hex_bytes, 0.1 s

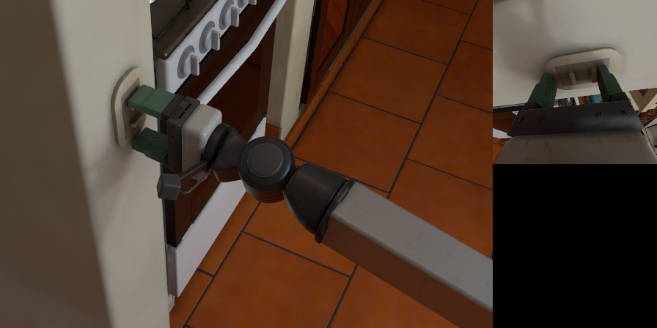R -102 697 688, -90 -1 44, 1 -100 -1, 71. Camera 1693, 4 75 66, 100 -5 0

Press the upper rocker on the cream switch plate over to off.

7FD825737800800800124
